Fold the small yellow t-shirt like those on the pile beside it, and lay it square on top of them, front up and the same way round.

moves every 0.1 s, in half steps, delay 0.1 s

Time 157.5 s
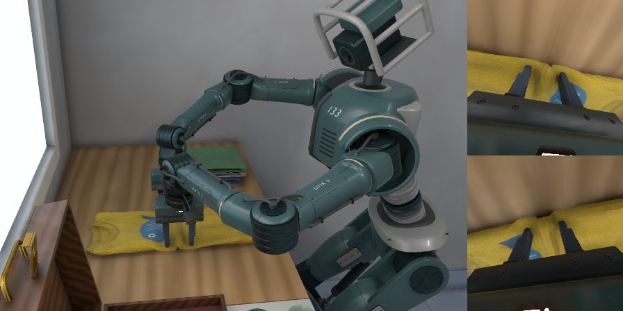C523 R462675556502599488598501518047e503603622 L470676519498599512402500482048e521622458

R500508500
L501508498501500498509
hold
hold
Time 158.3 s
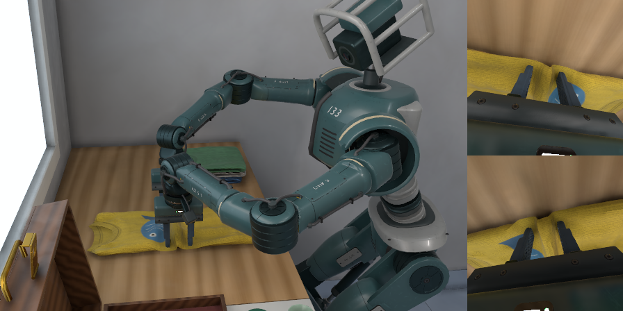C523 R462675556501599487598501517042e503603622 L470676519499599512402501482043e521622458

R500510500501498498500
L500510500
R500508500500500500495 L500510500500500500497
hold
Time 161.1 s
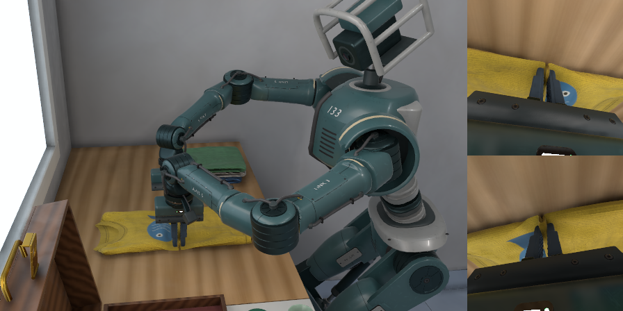C523 R462675555502599488598501518007e503603622 L470676519498599512402500482007e521622458

hold
hold
hold
R500504500 L501504498
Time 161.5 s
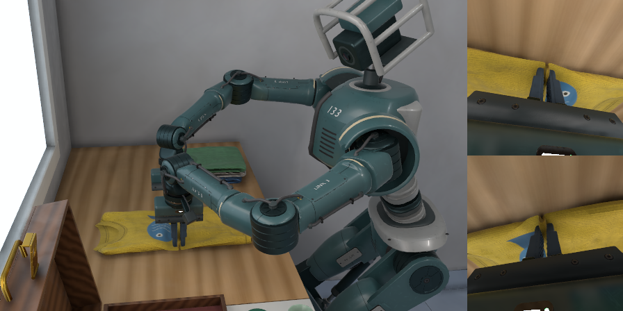C523 R462675555501599488598501518007e503603622 L470676519498599512402500482007e521622458

R500492500e500488500 L501492498e500486500
R500478500e500472500 L501478498e500470500
R502460501e499460502 L500460500e500458500
R502448501e501454503 L500448500e500454500
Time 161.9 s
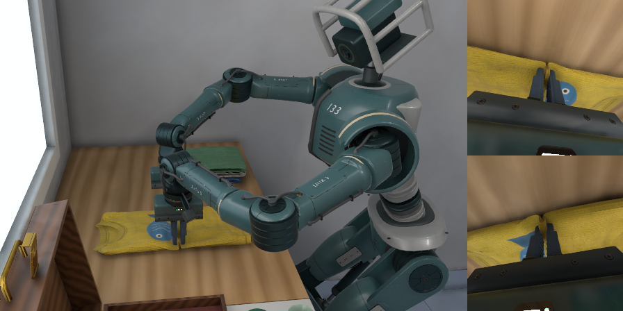C523 R462672555502599488598500518007e503600622 L470674519499599512402501482007e521619458

R500448500e501452503 L500448500e500454500
R500456500e500454500 L500456500e500456500
R500460500e500458500 L500460500e500458500
R500458500e500458500 L500458500e500458500
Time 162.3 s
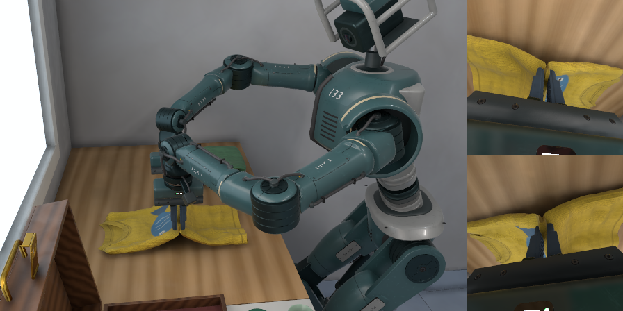C523 R462662556502599488598500518007e503591622 L470663519499599512402501482007e521610458

R500456500e500458500 L500456500e500458500
R500460500e500458500 L500460500e500458500
R500460500e500460500 L500460500e500458500
R500460500e500460500 L500460500e500460500
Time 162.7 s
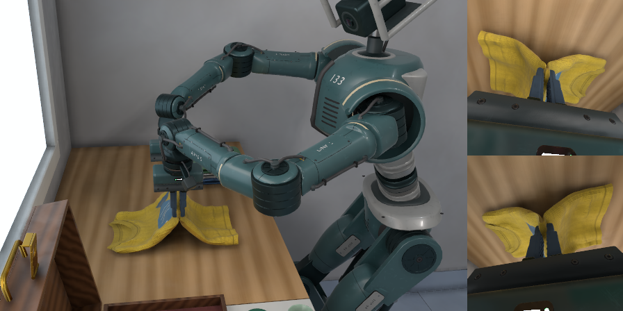C523 R462653555502599488598501518007e503582622 L470654519499599512402501482007e521601458

R500460500e500460500 L500460500e500460500
R499462502e500460500 L500462500e500460500
R500464500e500462500 L500464500e500462500
R500462500e500462500 L500462500e500462500
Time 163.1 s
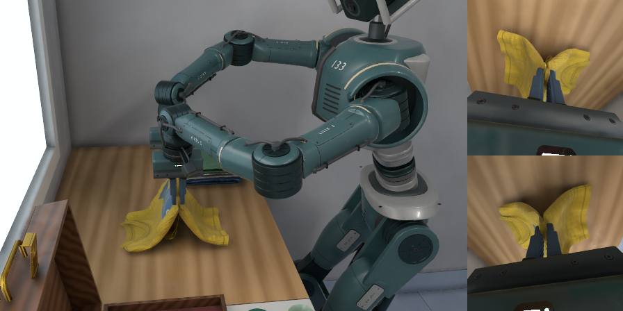C523 R462644556502599488598500518007e503571622 L470645519499599512402501482007e521590458

R500460500e500462500 L500462500e500462500
R500466500e500464500 L500466500e500464500
R500478500e499472497 L500478500e502470501
hold
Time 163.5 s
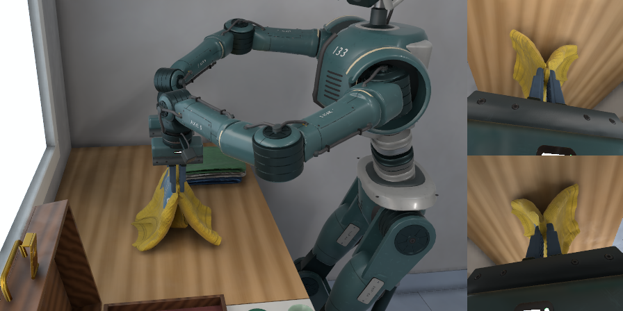C523 R462637556502599488598501518007e503565622 L470638519499599512402501482007e521584458

hold
hold
hold
hold
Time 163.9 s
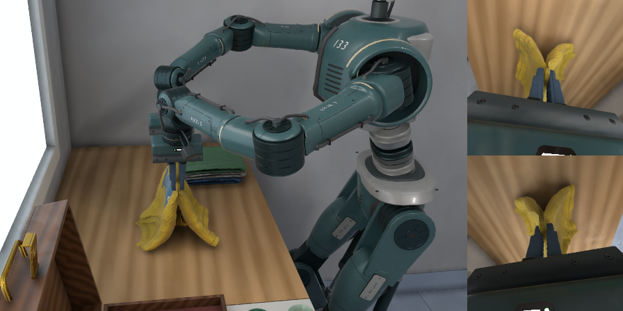C523 R462636555502599488598500518007e503564622 L470637519499599512402501482007e521583458

hold
R499486502498500504500 L498484499500502504500
R499472502499502506500 L498472499498502508500
R501464503498502508500 L500464500497502510500
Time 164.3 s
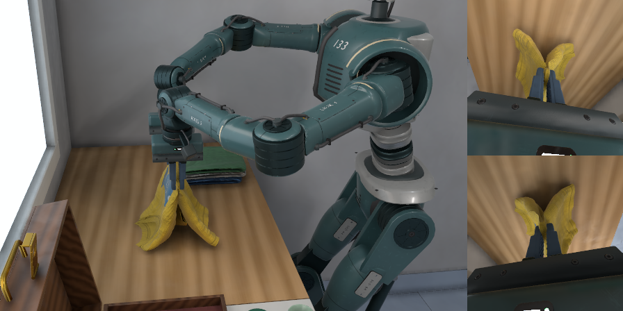C523 R462635556501599488598501518007e503563622 L470636519498599512402500482007e521582458

R502466501498500508500 L500466500499502511500
R500466500497500510500 L498466499499500511500
R500466500499502511500 L497466501499500511500
R499464502500502509500 L499464502497502510500
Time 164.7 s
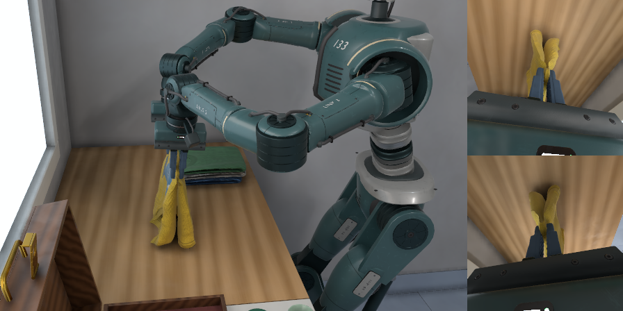C523 R462628556495599486598508517007e504558626 L469629519490599511402492483007e522580456

R500466504498502508500 L499466502499502511500
R498466508497500510500 L497466505498502512500
R498468512498500512500 L496468511498500512500
R496468516499500515500 L498468517497500514500
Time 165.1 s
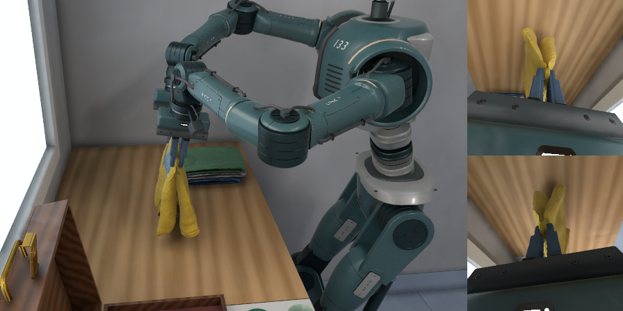C523 R462621557488598485598515516007e505553629 L469622519483598510402484484007e522577455

R496470516499500515500 L496468516499500515500
R496468516497500514500 L497468514499500515500
R496468516497500514500 L496470516499500515500
R494476524498500512500 L494476524498500512500
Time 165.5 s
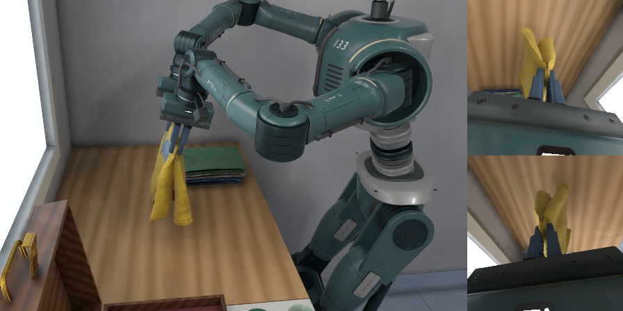C523 R461614560477596484596525516007e507548635 L468615523473596508405474485007e521575456

R490486531498500512500 L493484530498500512500
R488492534498500512500 L492490535498500512500
R488490534498500512500 L490490535498500512500e482488520
R490488535498500512500e516486534 L490490535498500512500e481490522
